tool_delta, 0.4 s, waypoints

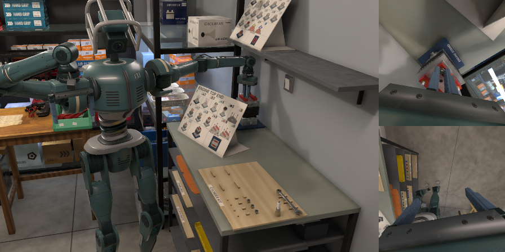R -379 424 1059, 0 100 0, -82 0 -58, 110. L 348 639 1954, 0 100 -1, -82 0 58, 12. Base. Camera 842, 0 40 92, 100 -1 0

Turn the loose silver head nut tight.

R500500500 L500500500501500524515 B499500500
